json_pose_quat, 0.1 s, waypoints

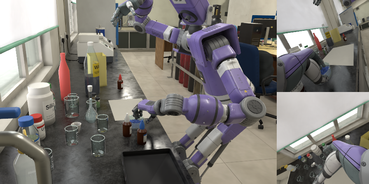R 459 -52 1266, 17 80 -57, 86 -41 -32, 96, tips 15 -12 123, 21 106 124, 4 106 125, -13 107 122. L 395 220 842, 12 -46 -88, -65 63 -42, 27, tips 15 -26 124, 21 -68 126, 4 -68 125, -12 -69 122. Camera 591 1204 1302, -16 -93 -32, -99 16 2
{"right": {"position": [0.459, -0.052, 1.266], "rotation": [0.357, -0.785, -0.410, -0.297], "gripper": 0.096, "thumb": [0.015, -0.012, 0.123], "index": [0.021, 0.106, 0.124], "middle": [0.004, 0.106, 0.125], "ring": [-0.013, 0.107, 0.122]}, "left": {"position": [0.395, 0.220, 0.842], "rotation": [0.028, 0.355, -0.902, 0.244], "gripper": 0.027, "thumb": [0.015, -0.026, 0.124], "index": [0.021, -0.068, 0.126], "middle": [0.004, -0.068, 0.125], "ring": [-0.012, -0.069, 0.122]}}

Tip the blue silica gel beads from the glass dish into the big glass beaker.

{"left": {"position": [0.395, 0.220, 0.825], "rotation": [0.027, 0.356, -0.902, 0.243], "thumb": [0.015, -0.026, 0.125]}}
